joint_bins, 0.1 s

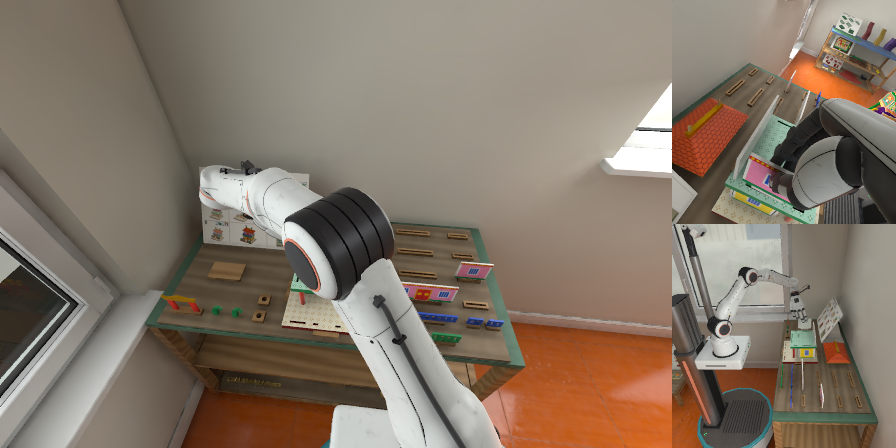R joints -47 40 76 -67 104 118, 588 336 992, 26 0 -97, 1 -100 1, 1, tips 22 54 176, 33 76 178, 9 75 177, -14 61 80, -31 60 72. Torso joints 545. Base. Camera 23 167 1615, 71 8 -70, 11 -99 0

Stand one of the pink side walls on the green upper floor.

128 129 127 127 128 127 0 128 128 128 128 128 128 128 128 128 128 128 128 128 128 128 128 128 128 128
